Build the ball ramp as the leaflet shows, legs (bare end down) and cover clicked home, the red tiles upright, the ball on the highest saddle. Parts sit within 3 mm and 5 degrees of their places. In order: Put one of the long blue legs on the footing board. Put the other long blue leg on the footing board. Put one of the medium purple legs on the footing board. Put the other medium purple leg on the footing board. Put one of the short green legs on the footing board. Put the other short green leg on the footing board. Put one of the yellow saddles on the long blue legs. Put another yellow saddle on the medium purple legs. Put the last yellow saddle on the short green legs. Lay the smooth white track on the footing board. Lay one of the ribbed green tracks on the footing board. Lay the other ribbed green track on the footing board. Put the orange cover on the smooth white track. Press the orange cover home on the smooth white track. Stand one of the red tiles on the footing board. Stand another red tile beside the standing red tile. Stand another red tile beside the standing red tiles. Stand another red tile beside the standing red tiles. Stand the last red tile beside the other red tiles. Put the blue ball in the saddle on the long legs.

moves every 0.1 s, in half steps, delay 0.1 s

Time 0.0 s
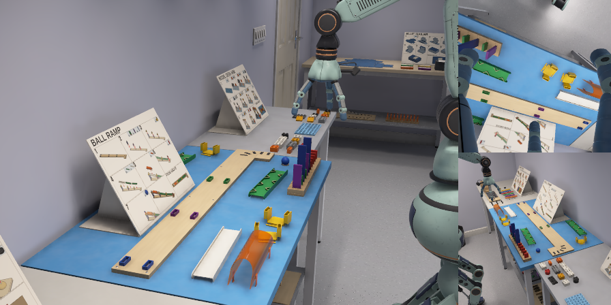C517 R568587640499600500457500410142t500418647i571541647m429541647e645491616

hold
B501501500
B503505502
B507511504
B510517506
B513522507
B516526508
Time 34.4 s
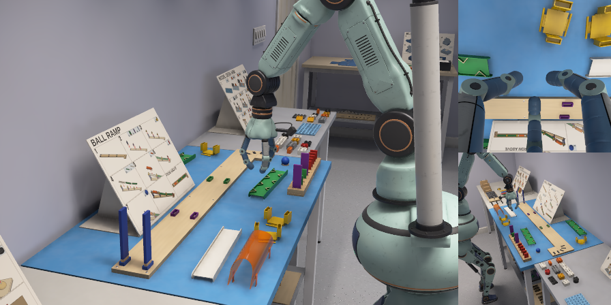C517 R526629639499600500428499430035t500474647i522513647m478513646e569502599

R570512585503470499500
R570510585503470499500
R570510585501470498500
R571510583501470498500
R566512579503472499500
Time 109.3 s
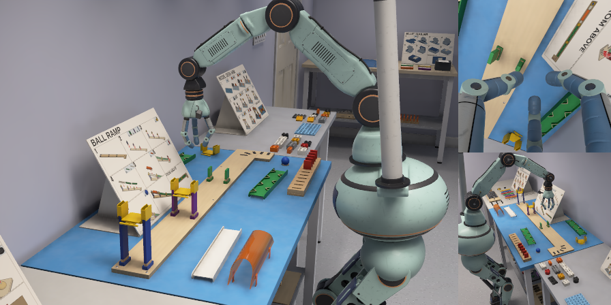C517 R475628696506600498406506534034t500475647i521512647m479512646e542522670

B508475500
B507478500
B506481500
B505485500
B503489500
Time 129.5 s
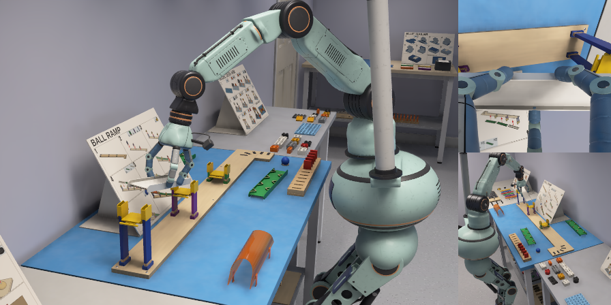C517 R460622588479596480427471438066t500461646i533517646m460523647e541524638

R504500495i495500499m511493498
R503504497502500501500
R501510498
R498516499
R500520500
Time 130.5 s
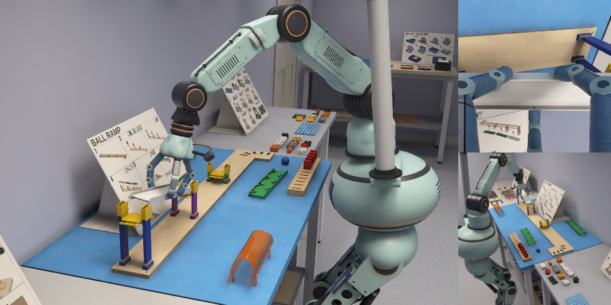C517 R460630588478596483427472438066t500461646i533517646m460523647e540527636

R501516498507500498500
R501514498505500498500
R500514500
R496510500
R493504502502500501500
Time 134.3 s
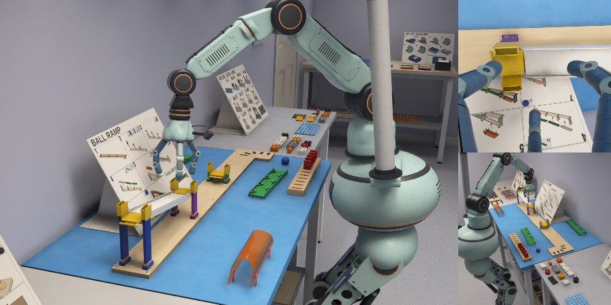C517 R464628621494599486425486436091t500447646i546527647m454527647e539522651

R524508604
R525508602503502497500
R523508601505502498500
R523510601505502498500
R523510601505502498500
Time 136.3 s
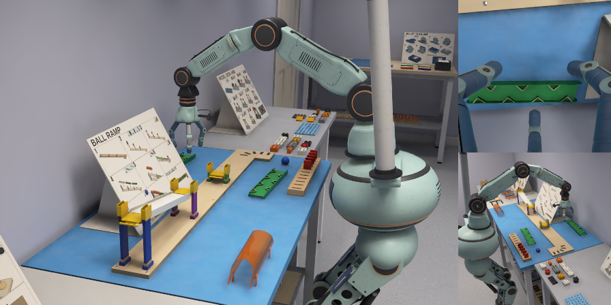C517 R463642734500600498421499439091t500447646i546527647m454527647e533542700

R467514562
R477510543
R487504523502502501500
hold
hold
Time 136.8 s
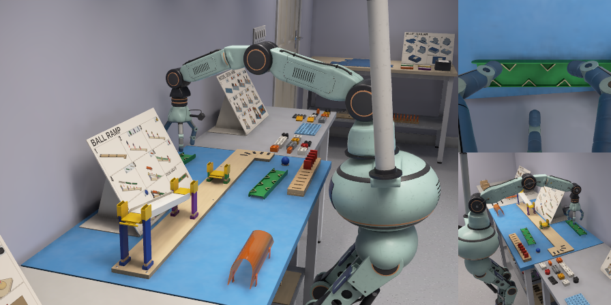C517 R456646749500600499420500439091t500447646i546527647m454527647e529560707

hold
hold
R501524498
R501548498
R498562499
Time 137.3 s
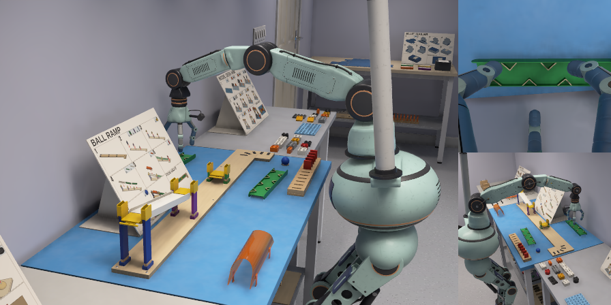C517 R456647749500600500420500440091t500447646i546527647m454527647e528561707

R498562499
R500552500
R500536500
R500520500
hold
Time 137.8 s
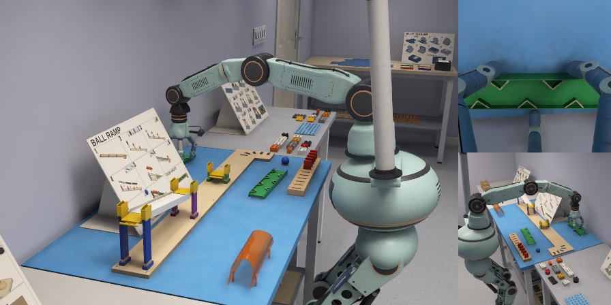C517 R456662748500600500420500440091t500447646i546527647m454527647e527570708

hold
Rt500506501i495497500m505497500
Rt500512501i490494500m510494500
Rt500512500i490494500m510494500
Rt500501500i498499500m502499500
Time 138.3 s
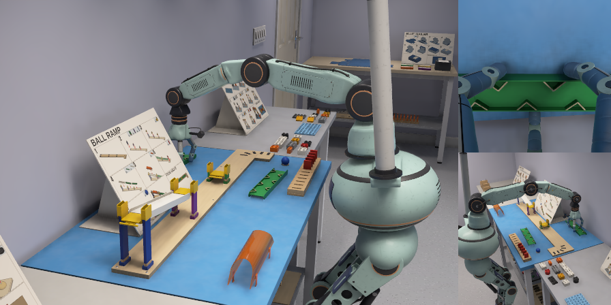C517 R456662748500600500420500440077t500454647i541524647m459524647e527570708

Rt500504499i495497499m506496499
Rt500507498i491495498m510493498
Rt500509498i489494498m512492498
Rt500510499i489494498m513492498
Rt500509499i490496498m515492497
hold
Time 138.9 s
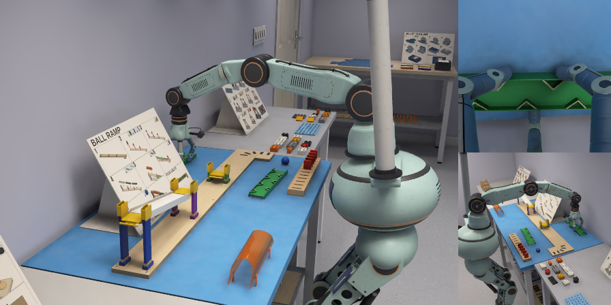C517 R456662748500600500420500440067t500460646i535518646m461522646e527570708

Ri491499498m514491497
R500496500t500506499i491500499m513491498
R501478498t500505499i492501499m512491498
R501454498m512492498
R503426497
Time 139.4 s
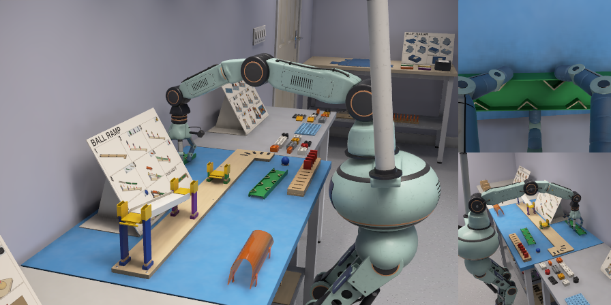C517 R456661748500600500420500440066t500461646i534518646m461523647e527569708

R506406496i493501499
R507394494
R505392491
R506392490
R508392490
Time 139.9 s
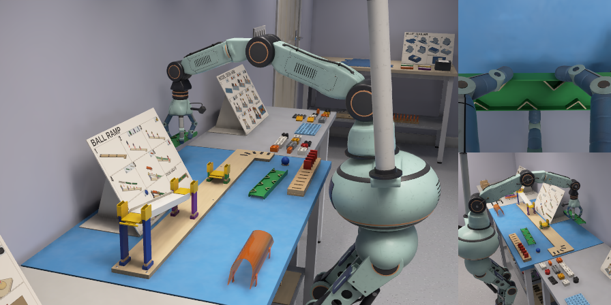C517 R457636747499600500420500440066t500461646i534518646m461523647e531552705

R508390490497498501500i492501499
R508394490
R507392492
R509394488
R522410470497500501500
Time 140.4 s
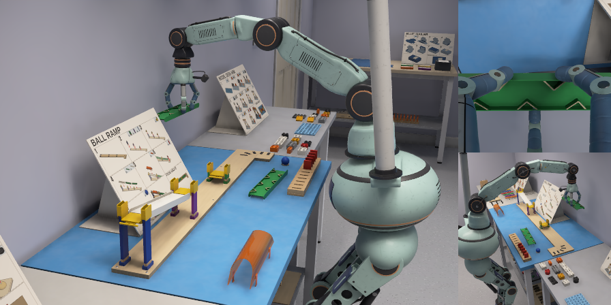C517 R459606744499600499421498439066t500461646i533519646m461523647e536539702

R536434450497500503500
R548476431496500505500i494497499
R552518419494500504500
R550540414493498506500
R542548413493498506500
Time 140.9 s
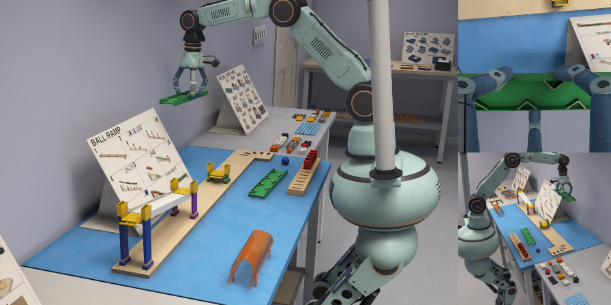C517 R469595729495600496421494439066t500461646i534517646m461523647e548518693

R536554411492500505500i493500499m512493498
R527556412492500505500m511493498
R521558412493498506500t500504499
R517558410493498508500i494500499
R516560410493498508500
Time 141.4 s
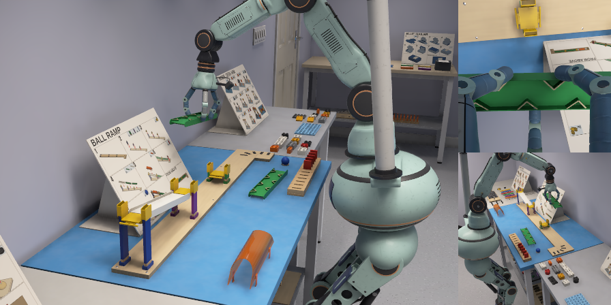C517 R478610705489599490422485439066t500461646i534517646m461523647e557508683

R514558413493498508500
R516558414491498507500
R519556413491500507500t500505499i493501499m511492498
R522554416493500508500
R520548426495498507500
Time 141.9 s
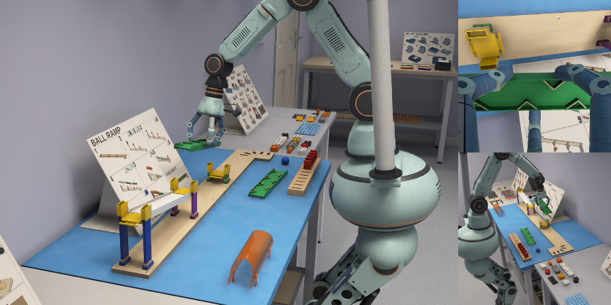C517 R482626681482597483425475439066t500461646i534517646m461523647e556507677

R517536444496498505500
R512524464497500503500
R506512479
R502506490497500501500
R501502496
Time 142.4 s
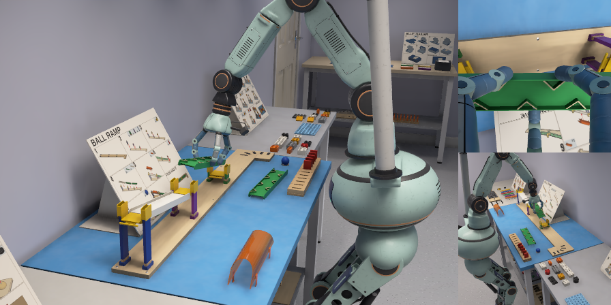C517 R486635667478596480426471440066t500461646i534518646m460523647e554508673

hold
R500500500
hold
hold
R500506500499498502500
R499516502501496503500
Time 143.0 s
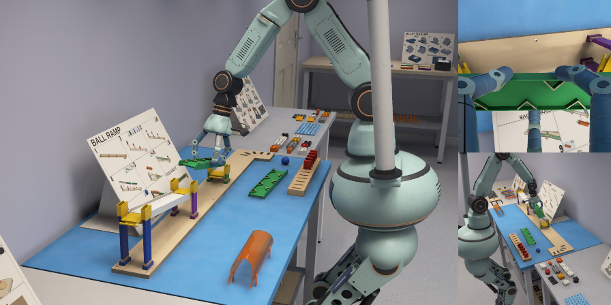C517 R486635667478595479426470440066t500461646i534518646m460523647e554508673

R499520502
R500522500
R500522500
R502524501
R500524500502500501500
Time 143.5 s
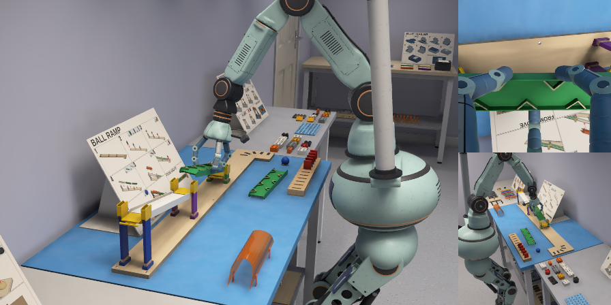C517 R486641667477595480427470438066t500461646i534518646m460523647e551511674

R501522498504500500500
R501518498507500498500
R501514498507500498500i492501498m512492498
R498512499505500498500
R498512499
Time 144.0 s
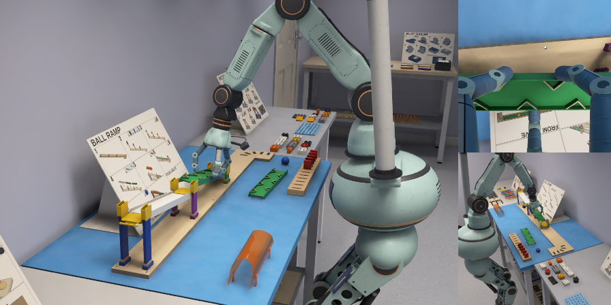C517 R486647667478596484427473437066t500461646i533518646m460522647e547514673

R497508501i494498499m513493498
R495504502
R495504502502500501500t500506499i494497499m514493497
R497504501
R500504500501500498500
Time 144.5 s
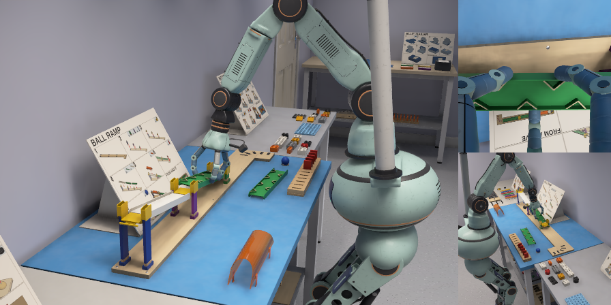C517 R485649667479597485427474437066t500461646i534517646m461523647e545515673

R500506500498498493500i493499499m512492498
R498506499496498488500
R496504500495498485500t500505499i493501499m511492498
R497502501495496485500t500504499
R500502500496496488500i494501499m510493498
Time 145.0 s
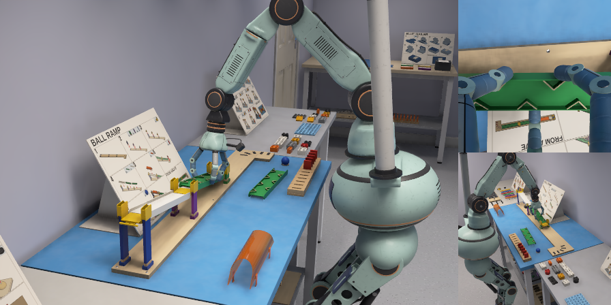C517 R485650667488598482426479436065t500461646i534517646m461523647e543518673

hold
hold
R500498500t500506499i493500499m513492498
R500494500
R501488498505502504500
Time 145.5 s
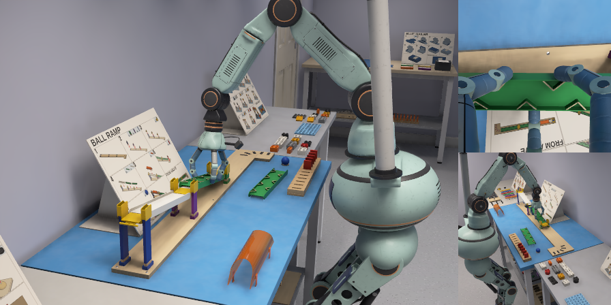C517 R485649667492598481426481435065t500461646i533517646m460522647e542519674

R504484495507504509500
R504488495507504516500
R505498498505504515500
R504504500503502510500
R501506498503500503500
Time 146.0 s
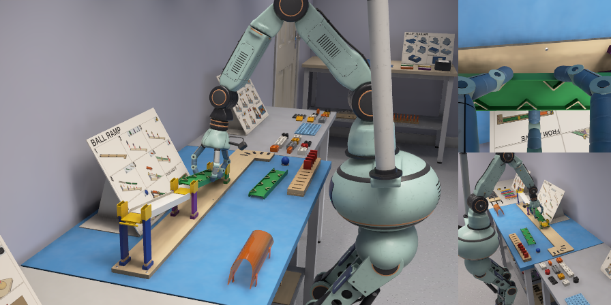C517 R486647666482597486426477437065t500461646i533517646m460522647e546515672

R496506500t500504499i494501499m512492498
R493504502
R495502502
R497504501t500505499
R497506501501500498500
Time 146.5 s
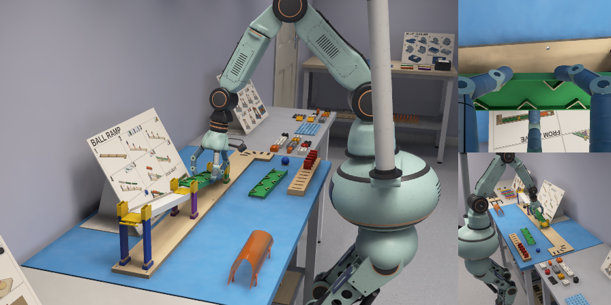C517 R485648667481597487426477436066t500461646i533517646m460522647e545516672

R498508499500500496500i492501499
R498506499497498490500
R497504501495496485500
R497500501495498485500
R500500500496498488500i495499499m513493498
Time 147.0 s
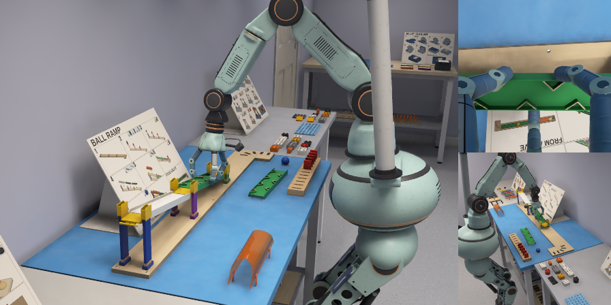C517 R485650667490598485426482435065t500461646i533517646m460522647e542518673

hold
R500500500499500497500
R499500502
hold
Rt500504499i496500499m509495498
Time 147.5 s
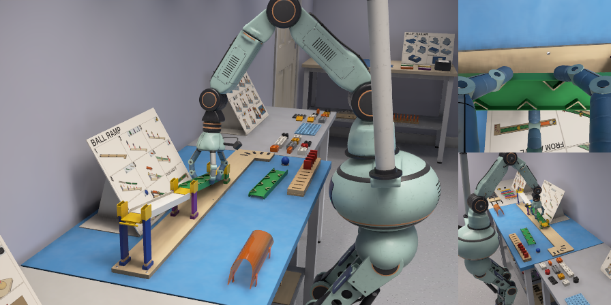C517 R485650667494598483425484435065t500461646i533517646m460522647e541520673

Rt500501500i498500500m503498500
Rt500499500i501501500m499500500
Rt500496500i503502500m497501500
Rt500495500i504503500m496502500
Rt500487500i513509500m491506499
Rt500490501i510508501m493504500
Rm498501500
Rt500498500m502499500
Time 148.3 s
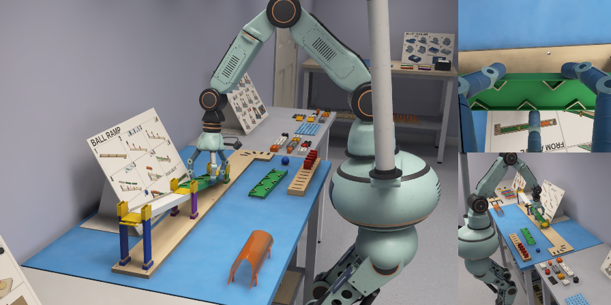C517 R485650667494598483425484435087t500449647i543523646m452527647e541520673

hold
hold
hold
R501484498
R501466498
R500448500
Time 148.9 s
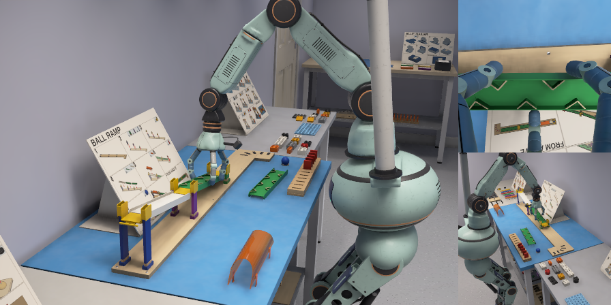C517 R485649667494598483425484435089t500447647i545526647m454526647e542519673

R498440499
R498434499
R500438500
R500450500
R500466500
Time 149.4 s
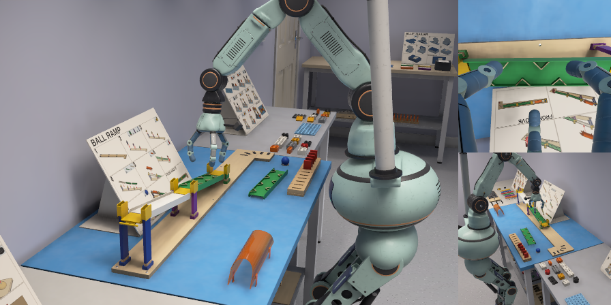C517 R485633667494598483425484435089t500447647i545526647m454526647e551511672

R500482500
hold
hold
hold
B500501500
B499506500
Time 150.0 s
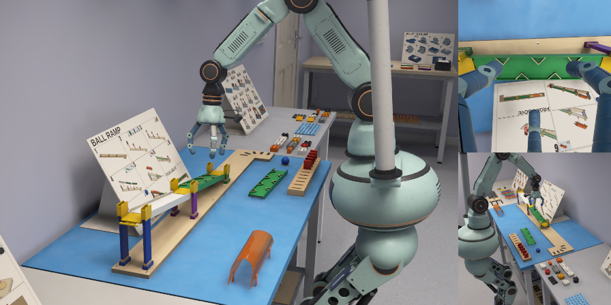C517 R485628667494598483425484435089t500447647i545526647m454526647e553509672

B499512500
B498518500
B498524499
B497528499
B497532500
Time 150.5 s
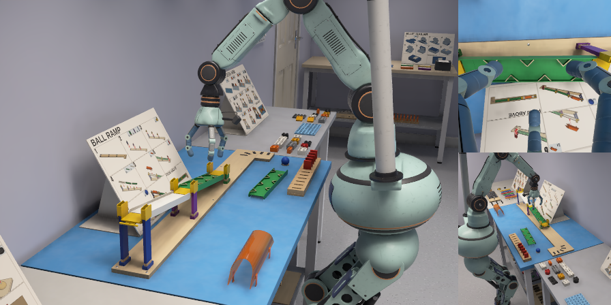C517 R483628660494598483425484435089t500447647i545526647m454526647e552509665

B497534500
B497535499
B496535499
B496533499
B497530500
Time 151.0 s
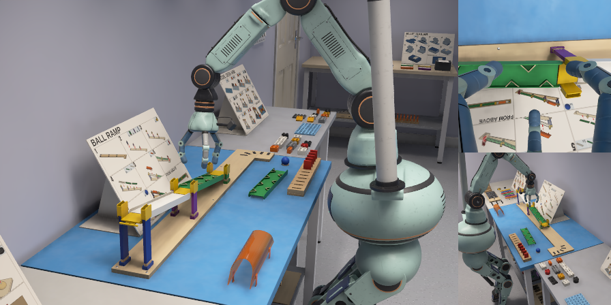C517 R479628642494598483425484436089t500447647i545526647m454526647e548509647

B497527500
B498523500
B498517499
B499510500
B500504500
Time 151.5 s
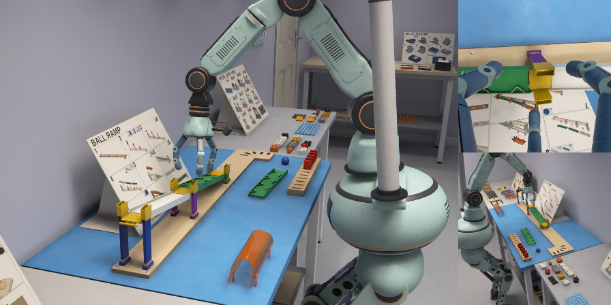C517 R476628628494598483425485436089t500447647i545526647m454526647e545509633

hold
hold
hold
hold
hold
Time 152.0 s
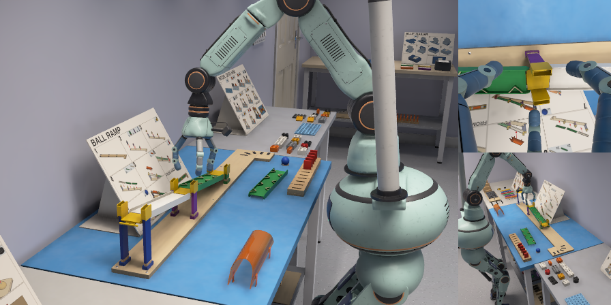C517 R476628628494598483425484436089t500447647i545526647m454526647e544509633

hold
R514504514t500496500i503503500m497502500
R529508530503500499500
R545512550503502499500i503502500
R557514563505502498500
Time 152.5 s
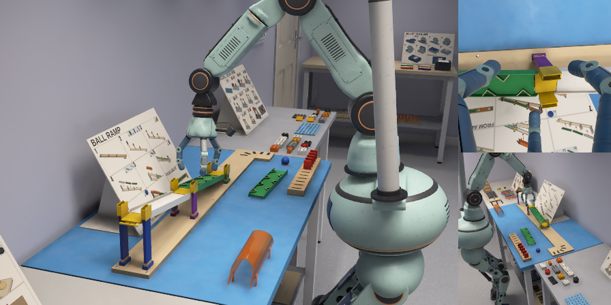C517 R480629632494599484425485436095t500444647i548528647m452528647e546508634

R567516571505502498500
R571518572505502498500
R569518572505502498500
R569518572506502496500
R568518573508502497500
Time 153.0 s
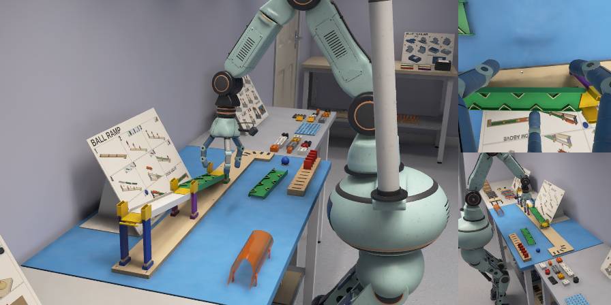C517 R498634652495599488423489437097t500443647i549528647m451528647e552505640

R566518573508502497500
R568518573506502496500
R568518573505502498500
R568518573505502498500
R568518573508502497500
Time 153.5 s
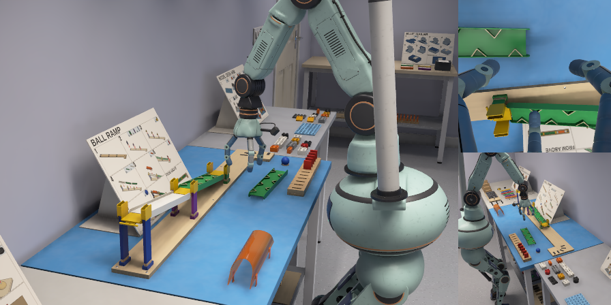C517 R517639672497600493422493438097t500443647i549528647m451528647e557504648

R570520574508502497500
R567518571508502497500
R564518568
R559516563505502498500
R545512550505502498500
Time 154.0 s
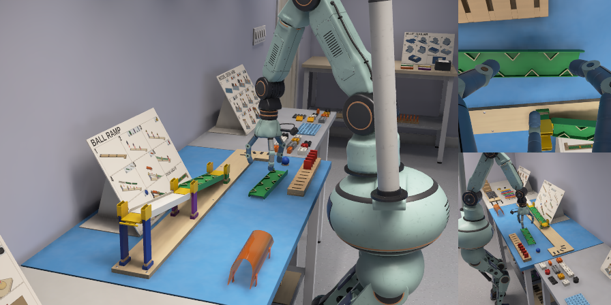C517 R535644692499600497421497439097t500443647i549528647m451528647e560506657

R530510533
R515504517
R504500506503500499500
hold
hold
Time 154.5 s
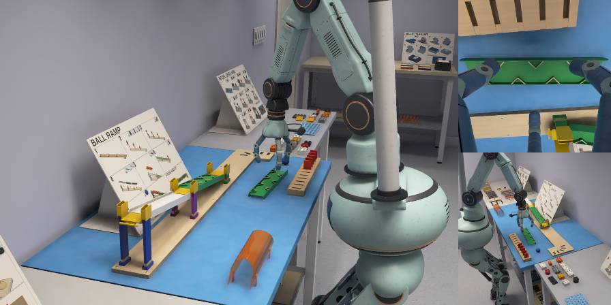C517 R541645698500600500421500439097t500443647i549528647m451528647e562507662

R498524499
R497550501
R499564504
R499564502
R500554500
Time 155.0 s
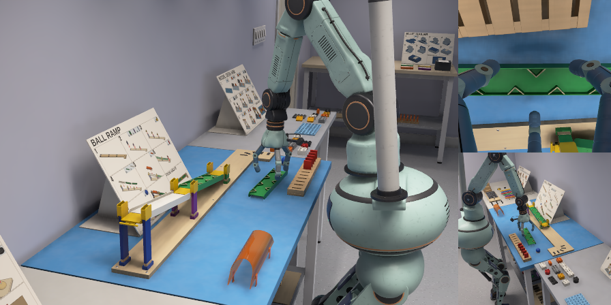C517 R540656699500600500421500439097t500443647i549528647m451528647e557513668

R500538500
R500520500
hold
hold
Rt500507500i495497500m505497500
Rt500513500i490494500m510494500
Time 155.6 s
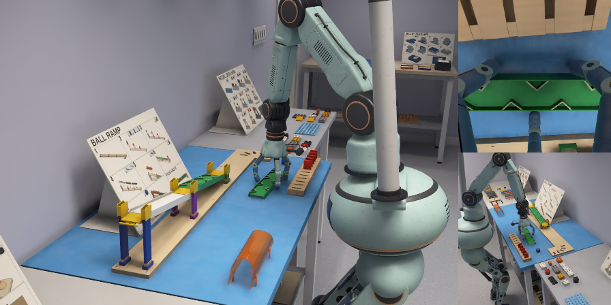C517 R540663699500600500421500439097t500443647i549528647m451528647e553519673

Ri490494500m510494500
Rt500511500i490494500m510494500
Rt500502500i496498500m504498500
Rt500505499i493496499m508496499
Rt500508498i490495497m512493497
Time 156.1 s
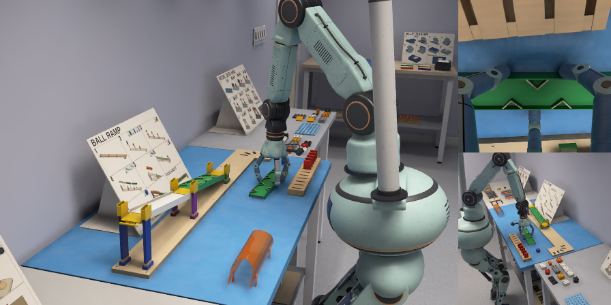C517 R540663699500600500421500439073t500456647i538521647m461523647e553519673

hold
Rt500510498i489496498m514491497
Ri491499499m514490497
Rm513490497
Ri491500499
